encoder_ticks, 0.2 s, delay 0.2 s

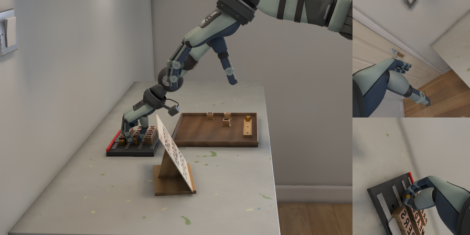R joints 109 21 -7 70 -7 3 -29, 635 -409 33, 5 -23 -97, 100 8 4, 7, tips 12 29 104, 20 49 105, 6 48 105, -8 37 47. L joints 157 33 38 108 50 -13 -21, 520 214 329, 0 0 -100, -100 0 0, 81, tips 13 10 103, 18 -89 104, 3 -89 105, -11 -90 102. Torso joints 726. Base. Camera 642 1163 540, -8 -96 -28, -100 9 -4
3289,2287,1967,2848,1971,2085,1722,7,12,29,104,20,49,105,6,48,105,-8,37,47,3831,2421,2485,3282,2622,1895,1810,81,13,10,103,18,-89,104,3,-89,105,-11,-90,102,726,0,0,2048

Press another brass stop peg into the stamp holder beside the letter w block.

3272,2289,1969,2840,1969,2084,1722,0,15,53,94,18,38,101,4,36,99,-8,37,47,3830,2418,2486,3280,2622,1894,1810,81,13,10,103,18,-89,104,3,-89,105,-11,-90,102,725,0,0,2048
